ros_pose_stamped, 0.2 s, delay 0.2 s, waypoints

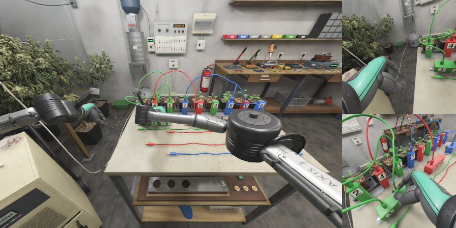R 667 94 73, 59 37 -72, 53 -85 0, 1, tips 16 36 124, 16 59 125, 6 45 62, -10 43 56, -22 42 51. L 543 298 129, 29 -24 -93, -84 -52 -13, 13, tips 15 -27 124, 15 -66 125, 6 -43 74, -10 -40 66, -21 -39 60. Base. Head 0 28. Camera 148 0 450, 81 0 -58, 0 -100 0
right_pose: {position: {x: 0.6671, y: 0.0935, z: 0.0732}, orientation: {x: -0.893, y: -0.253, z: -0.358, w: 0.104}}
right_gripper: {position: 0.0009}
right_thumb: {thumb_x: 0.0159, thumb_y: 0.0363, thumb_z: 0.1241}
right_index: {index_x: 0.0160, index_y: 0.0590, index_z: 0.1249}
right_middle: {middle_x: 0.0064, middle_y: 0.0453, middle_z: 0.0624}
right_ring: {ring_x: -0.0101, ring_y: 0.0434, ring_z: 0.0556}
right_little: {little_x: -0.0220, little_y: 0.0420, little_z: 0.0505}
left_pose: {position: {x: 0.5432, y: 0.2981, z: 0.1289}, orientation: {x: 0.852, y: -0.488, z: 0.189, w: 0.035}}
left_gripper: {position: 0.0125}
left_thumb: {thumb_x: 0.0151, thumb_y: -0.0273, thumb_z: 0.1240}
left_index: {index_x: 0.0152, index_y: -0.0661, index_z: 0.1250}
left_middle: {middle_x: 0.0062, middle_y: -0.0434, middle_z: 0.0742}
left_ring: {ring_x: -0.0098, ring_y: -0.0403, ring_z: 0.0660}
left_little: {little_x: -0.0214, little_y: -0.0391, little_z: 0.0597}
base: {forward: 0.0000, left: 0.0000, turn_left: 0.000}
head: {pan: -0.001, tilt: 0.492}

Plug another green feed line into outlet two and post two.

right_pose: {position: {x: 0.6691, y: 0.0975, z: 0.0572}, orientation: {x: -0.892, y: -0.254, z: -0.359, w: 0.104}}
right_gripper: {position: 0.0000}
right_thumb: {thumb_x: 0.0200, thumb_y: 0.0723, thumb_z: 0.1051}
right_index: {index_x: 0.0230, index_y: 0.0240, index_z: 0.1050}
right_middle: {middle_x: 0.0063, middle_y: 0.0448, middle_z: 0.0627}
right_ring: {ring_x: -0.0103, ring_y: 0.0436, ring_z: 0.0554}
right_little: {little_x: -0.0211, little_y: 0.0402, little_z: 0.0519}
left_pose: {position: {x: 0.5435, y: 0.2981, z: 0.1287}, orientation: {x: 0.852, y: -0.488, z: 0.189, w: 0.035}}
left_gripper: {position: 0.0136}
left_thumb: {thumb_x: 0.0154, thumb_y: -0.0267, thumb_z: 0.1241}
left_index: {index_x: 0.0147, index_y: -0.0664, index_z: 0.1249}
left_middle: {middle_x: 0.0065, middle_y: -0.0437, middle_z: 0.0742}
left_ring: {ring_x: -0.0099, ring_y: -0.0406, ring_z: 0.0654}
left_little: {little_x: -0.0211, little_y: -0.0394, little_z: 0.0592}
base: {forward: -0.0005, left: 0.0001, turn_left: 0.000}
